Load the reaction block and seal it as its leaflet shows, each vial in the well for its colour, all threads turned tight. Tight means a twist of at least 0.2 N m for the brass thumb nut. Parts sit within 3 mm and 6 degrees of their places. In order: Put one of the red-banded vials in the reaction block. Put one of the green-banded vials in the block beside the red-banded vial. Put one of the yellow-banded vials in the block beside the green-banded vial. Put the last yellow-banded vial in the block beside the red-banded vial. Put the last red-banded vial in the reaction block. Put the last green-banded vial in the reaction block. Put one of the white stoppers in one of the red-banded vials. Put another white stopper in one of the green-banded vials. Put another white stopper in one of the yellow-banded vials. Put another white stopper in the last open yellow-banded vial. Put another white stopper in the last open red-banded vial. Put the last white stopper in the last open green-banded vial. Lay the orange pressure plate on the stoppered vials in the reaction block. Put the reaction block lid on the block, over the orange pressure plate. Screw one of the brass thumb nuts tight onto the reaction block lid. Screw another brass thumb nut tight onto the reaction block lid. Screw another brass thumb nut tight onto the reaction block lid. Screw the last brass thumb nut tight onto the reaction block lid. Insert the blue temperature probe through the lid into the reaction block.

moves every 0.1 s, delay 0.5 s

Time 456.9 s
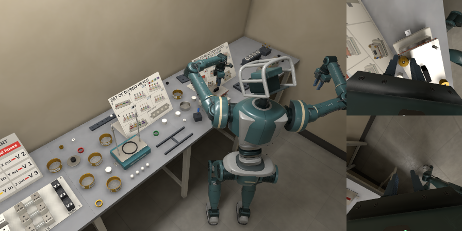C545 R751771592500600500514500401033e750737520 L584783621500600500519500402033e530720569

L500500499500547500500
L500500499500558500500
L500500499501560500500
L500499499501559500500e498504501
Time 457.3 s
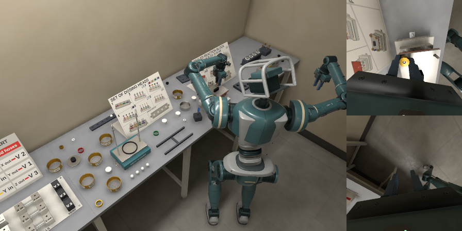C545 R751771593500600500514500401033e750737520 L584783621500600500539500408025e530719569

L500499499501560500500
L500499499501560500500
L500499500501559500500
L500499500500559500500
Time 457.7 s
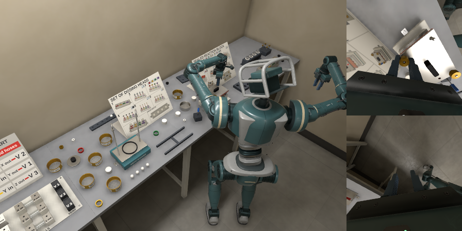C545 R751771593500600500514500401033e750737520 L584783621500600499472499404025e530721570

L500499500500560500500
L500499500501558499500e498504500
L500499500501559499500
L500499500501559500500
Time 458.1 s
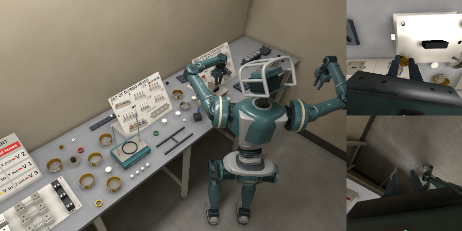C545 R751771593500600500514500401033e750736520 L584784621500600500408500461024e529724570

L500499500501558500500
L500499500501559500500
L500499500501559500500e499502500
L500499500501559500500
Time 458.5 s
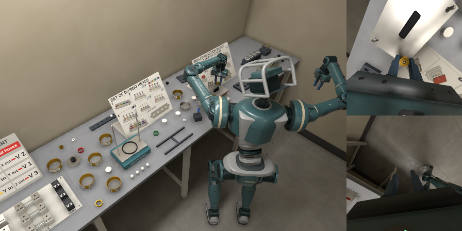C545 R751771592500600500514500401033e750736520 L584784621500600500412500548024e528726571

L500499500501559500500
L500499500501558500500
L500499500501558500500
L500499500501558500500
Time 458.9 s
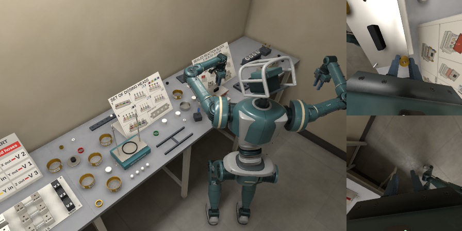C545 R751770592500600500514500401033e750736520 L584784621500600500481500598024e528729571

L500499500500558500500e500501500
L500499500500559500500
L500499500501559500500
L500499500501559500500
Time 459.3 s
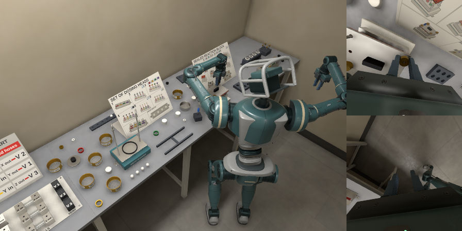C545 R751771593500600500514500401033e750736520 L584784621500600500564500577024e527731571

L500499500501555500500
L500499500500533500500
L500499500500512500500
hold
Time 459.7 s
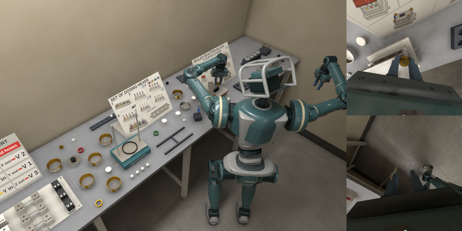C545 R751771592500600500514500401033e750736520 L584784621500600499600500499024e528732571

hold
hold
hold
hold
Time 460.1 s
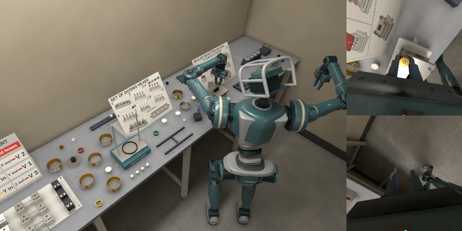C545 R751771592500600500514500401033e750736520 L584784621500600499580500440024e527734572

L500498500
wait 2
L500498500500500500510
L500498500500500500509
L500500499
hold
L500501500500487500500
L500500500500464500500e500495499
L500500500499448500500
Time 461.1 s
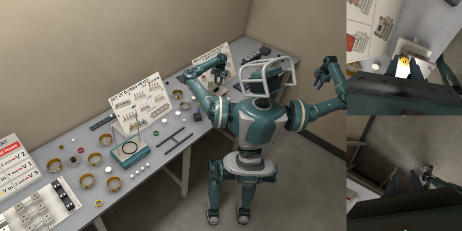C545 R751770592500600500514500401033e750736520 L584783621500600500580500440034e527734572

L500500500499443500500
L500500500500441500500
L500500499500441500500e500494499
L499500500499442500500
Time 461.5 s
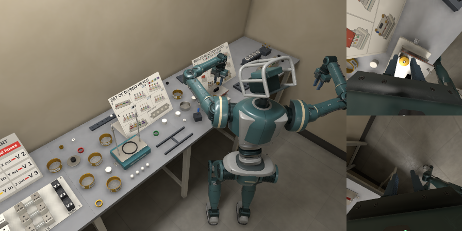C545 R751771592500600500514500401033e750736520 L584783621500600500588500453033e527734571

L500500500499441499500
L500500500499441500500
L500500500499441500500
L500500500500442500500e501492499
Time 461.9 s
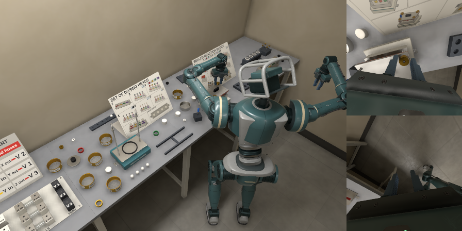C545 R751771592500600500514500401033e750736520 L584783621500600500593500536033e527732571

L500500500500441500500
L500499500499441500500
L500500500499441500500
L500500500500441500500
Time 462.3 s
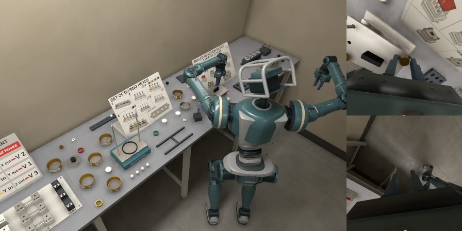C545 R751770592500600500514500401033e750736520 L584783621500600499531501595033e528730571

L500500499500441500500
L500500500499441500500e502492499
L500500500499441500500
L500500500500442500500
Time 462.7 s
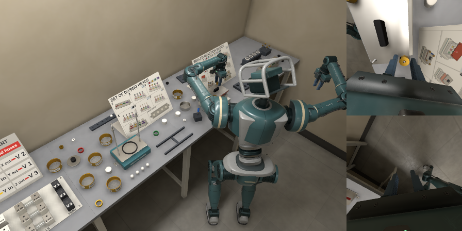C545 R751770592500600500514500401033e750736520 L584783621500600499446501584033e528728571

L500500500500441500500
L500500500499441500500
L500500500499442500500
L500500500499442500500e503490498
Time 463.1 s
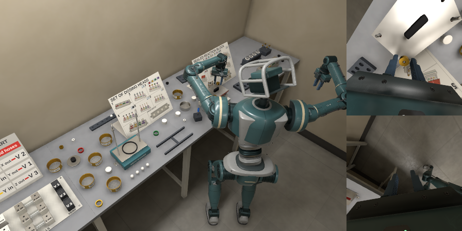C545 R751770592500600500514500401033e750736520 L584783621500600499401500512033e528726570

L500500500499441500500
L500499500499441500500
L500500500500441500500
L500500500500454500485
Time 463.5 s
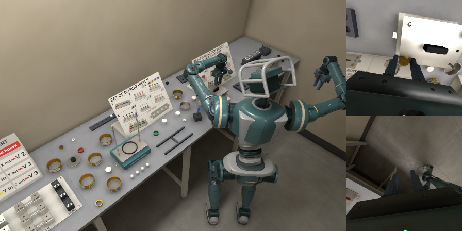C545 R751771592500600500514500401033e750736520 L584783621500600500428500431033e529723570

L500500500499479500500
L500500500
L500500499500500500500
hold
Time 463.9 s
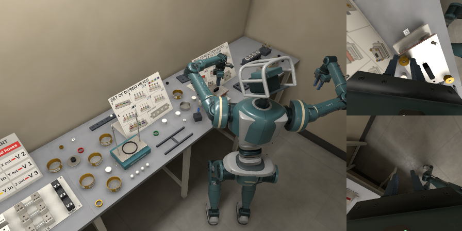C545 R751771592500600500514500401033e750736520 L584783621500600500509500400033e530720569

L500500499500500500494
L500500499500513500500
L500500499500537500500
L500500499501554500500
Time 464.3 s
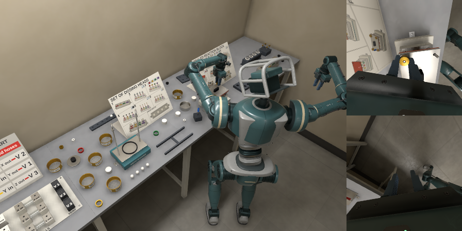C545 R751771592500600500514500401033e750736520 L584783621500600500538500408024e530719569

L500500499501560500500
L500500499501559500500
L500500499501559500500e498503500
L500500499501560500500
L500500499501559500500
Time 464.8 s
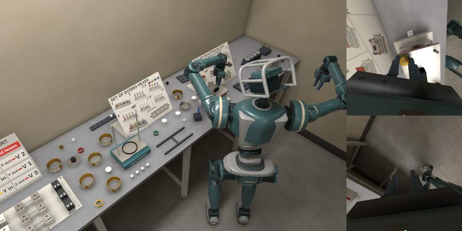C545 R751771593500600500514500401033e750736520 L584783621500600499515499401023e530720569

L500500499501560500500
L500500499501560499500
L500500499501560499500
L500500499501560500500
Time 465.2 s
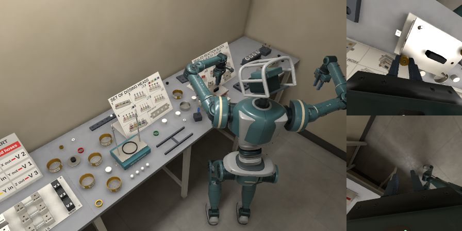C545 R751771593500600500514500401033e750736520 L584783621500600499433500426023e529722570

L500500499501559500500
L500500499500559500500e499503500
L500500499500559500500
L500500500501559500500
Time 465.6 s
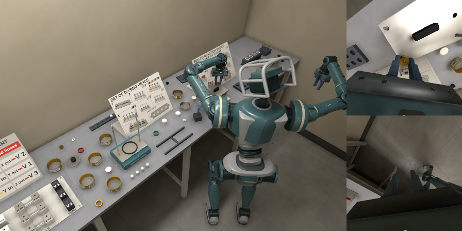C545 R751771593500600500514500401033e750736520 L584783621500600500400500505023e529725570

L500500500501559500500
L500500500501559500500
L500500500501559500500
L500500500501559500500e499502500
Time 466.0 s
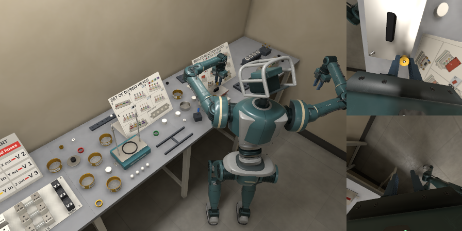C545 R751771592500600500514500401033e750736520 L584783621500600500441500581023e528728571

L500500500501559500500
L500500500501559500500
L500500500501559499500
L500500500501559499500
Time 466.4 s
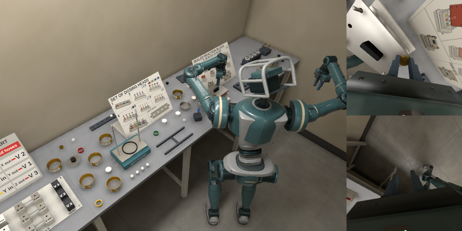C545 R751771592500600500514500401033e750736520 L584783621500600499526501597023e528730571

L500500500501559500500e500501500
L500500500501559500500
L500500500501546500500
L500500500501523500500
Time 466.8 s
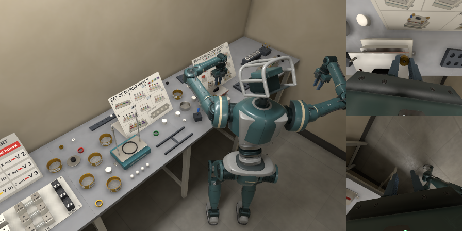C545 R751771592500600500514500401033e750736520 L584783621500600499591501541023e528732571

hold
hold
hold
hold
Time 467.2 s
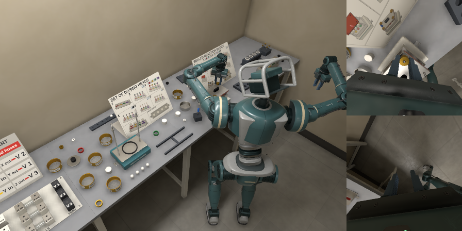C545 R751771592500600500514500401033e750737520 L584783621500600499590500456023e528733571

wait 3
L500501500500500500510
hold
L500500500
hold
L500500500500487500500
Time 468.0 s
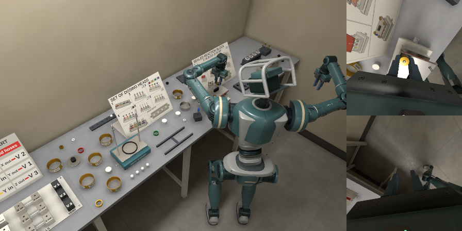C545 R751771592500600500514500401033e750737520 L584783621500600500579500439023e527733571

L500500500500463500500
L500500500500447500500e500494499
L500500500499442499500
L500500500499440499500
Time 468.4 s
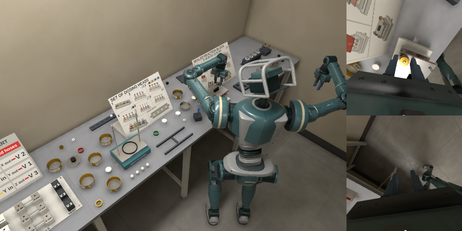C545 R751771592500600500514500401033e750737520 L584784621500600499579500439033e527733571

L500500500499441500500
L500500500500442500500
L500500500500441500500
L500500500499441500500e501493499
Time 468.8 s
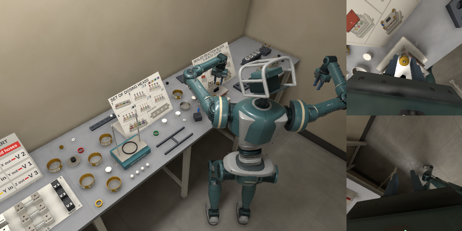C545 R751770592500600500514500401033e750736520 L584784621500600500598500481033e527732571

L500500500499441500500
L500499500500441500500
L500500500499441500500
L500500500499441500500
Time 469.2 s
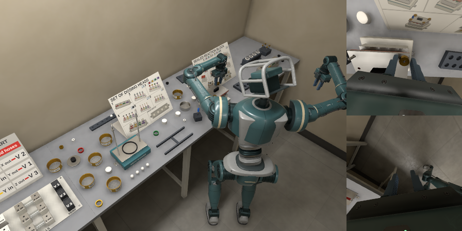C545 R751771592500600500514500401033e750736520 L584784621500600500577500564033e527731571

L500500500500441500500
L500500500500441500500e500492498
L500500500499441500500
L500500500499442500500
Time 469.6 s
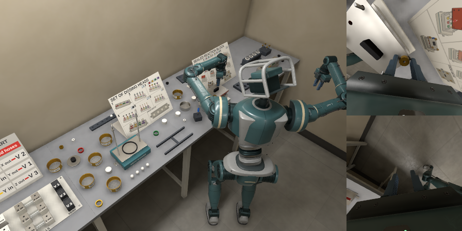C545 R752771592500600500514500401033e750737520 L584784621500600500499500600033e528729571

L500500500500441500500
L500500500500440500500
L500500500499441500500e502493499
L500500500499442500500
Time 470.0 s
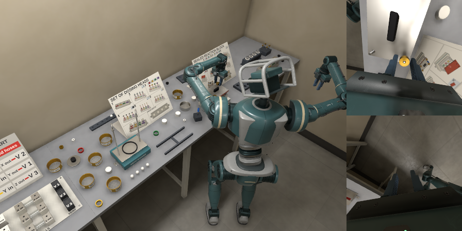C545 R751770592500600500514500401033e750736520 L584784621500600500421500562033e528727571

L500500500499441500500
L500501499499441500500
L500500500500441500500
L501500500500441500500e503490498
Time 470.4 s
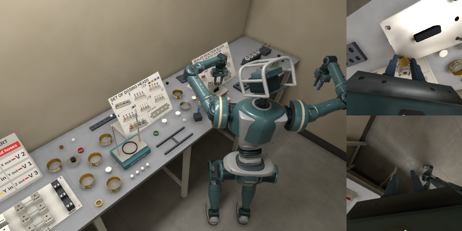C545 R751770592500600500514500401033e750736520 L584784621500600500403500477033e528725570

L500500500499442500500
L500500500499455500485
L500500500499478500500
L500500500500494500500
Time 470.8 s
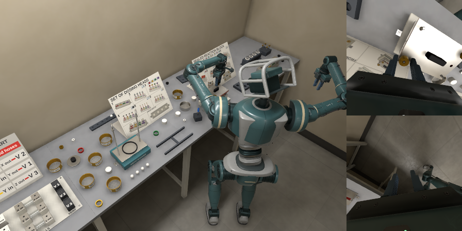C545 R751771592500600500514500401033e750736520 L583784621500600499456500410033e529723570

hold
L500499499500514500500
L500499499500537500492
L500499499501554500500
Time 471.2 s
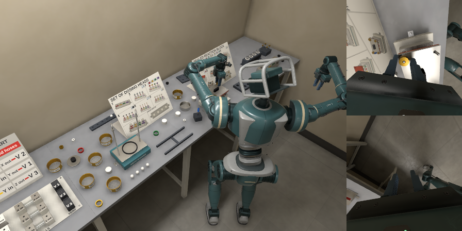C545 R752771592500600500514500401033e750737520 L584784621500600500534500406030e530719569

L500499499501559500500
L500499499501559500500
L500499499501560500500e499504501
L500499499501559500500
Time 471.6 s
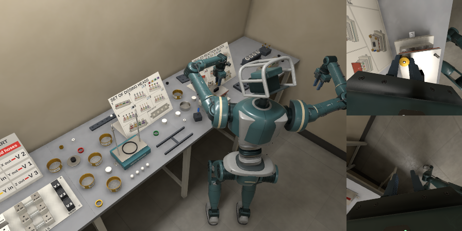C545 R751771593500600500514500401033e750737520 L584784621500600500532500405025e530719569

L500499499501560500500
L500499499501560500500
L500499499501560500500
L500499499501560499500
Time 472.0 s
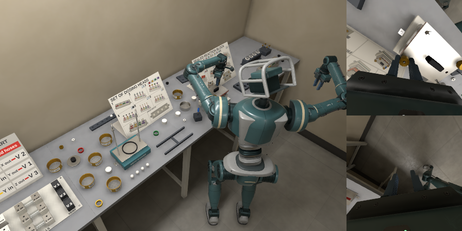C545 R751771593500600500514500401033e750736520 L584784621500600499451500413025e529723570

L500499499500559499500e499504501
L500499500500560500500
L500499500501559500500
L500499500501559500500
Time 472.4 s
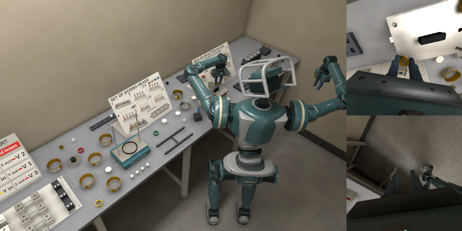C545 R751771593500600500514500401033e750737520 L584784621500600500402500482025e529725570

L500499500501559500500
L500499500501559500500e499502500
L500499500501558500500
L500499500501559500500
